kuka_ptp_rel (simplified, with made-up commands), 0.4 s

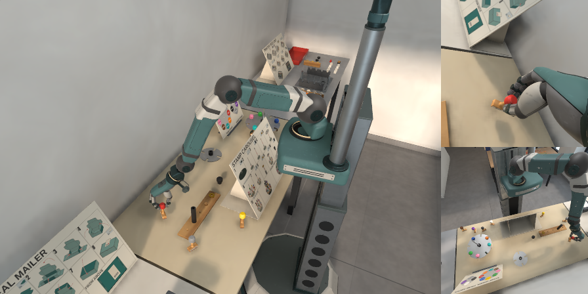R joints -28 65 92 -15 0, 590 300 85, 0 0 -100, 88 47 0, 20, tips 15 26 124, 24 60 125, 6 62 126. Torso joints 796. Base. Camera 59 1140 1139, 24 -76 -61, -95 -31 1

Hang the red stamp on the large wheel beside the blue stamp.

PTP_REL {A1 -0.01, A2 -11.84, A3 6.17, A4 5.66, A5 0.01}
GRIP(5.7)
SET_thumb({thumb_x 0.0, thumb_y 1.1, thumb_z -0.4})
